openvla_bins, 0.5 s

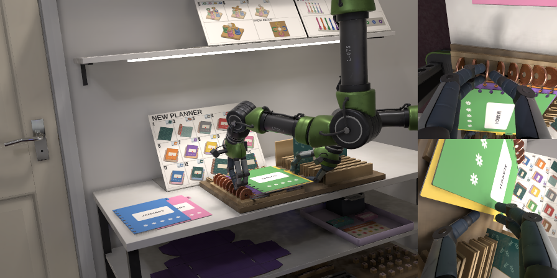R 307 115 1555, -68 50 53, -54 -84 10, 26, tips 0 -22 145, 12 21 147, -12 21 146. L 92 143 1458, 9 98 18, -40 -13 91, 7, tips 0 12 145, 12 -12 147, -12 -11 146. Base. Camera 1295, -8 -98 -21

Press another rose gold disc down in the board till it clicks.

128 128 128 128 128 128 54 128 128 128 128 128 128 128 128 128 128 129 128 128 128 128 0 128 123 128 128 133 128 128 132 128 128 128 128
